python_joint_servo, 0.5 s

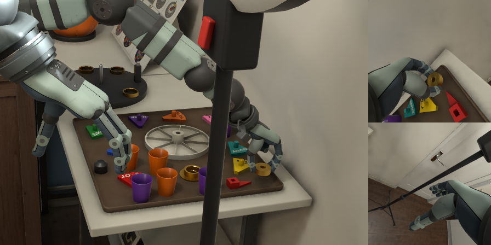R joints 156 -15 -73 107 -73 -24 -2, 426 -367 356, 0 0 -100, 100 0 0, 81, tips 13 -10 103, 18 89 104, 3 90 105, -11 90 102. L joints 112 -12 -3 63 16 -18 29, 685 185 48, -1 0 -100, -89 -45 0, 29, tips 13 -19 104, 20 -61 105, 6 -60 105, -9 -36 47. Torso joints 702. Base. Camera 583 -974 707, -6 90 -44, 99 9 6
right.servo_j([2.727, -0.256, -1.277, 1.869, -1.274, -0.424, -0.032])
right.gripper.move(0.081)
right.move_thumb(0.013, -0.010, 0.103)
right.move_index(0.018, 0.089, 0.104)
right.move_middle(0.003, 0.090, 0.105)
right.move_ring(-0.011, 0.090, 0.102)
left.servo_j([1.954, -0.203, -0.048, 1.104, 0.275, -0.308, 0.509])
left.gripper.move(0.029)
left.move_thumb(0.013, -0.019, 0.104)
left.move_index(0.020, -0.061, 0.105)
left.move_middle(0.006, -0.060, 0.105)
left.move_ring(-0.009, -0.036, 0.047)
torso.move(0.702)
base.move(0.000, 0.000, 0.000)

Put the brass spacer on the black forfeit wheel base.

right.servo_j([2.726, -0.255, -1.277, 1.868, -1.274, -0.423, -0.032])
left.servo_j([2.233, -0.094, -0.065, 1.610, 0.244, -0.082, 0.534])
left.gripper.move(0.014)
left.move_thumb(0.014, -0.032, 0.101)
left.move_index(0.019, -0.053, 0.103)
left.move_middle(0.005, -0.053, 0.103)
